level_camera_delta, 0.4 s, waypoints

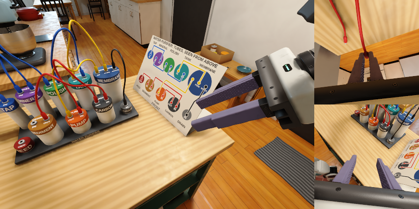R 94 224 213, -68 70 24, 33 0 95, 56. L -866 397 191, -62 78 -13, 21 1 -98, 13. Base. Head 0 43. Camera 509, 0 68 73, 100 0 0

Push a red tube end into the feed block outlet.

R500500500 L573387438505499477488 B500500500
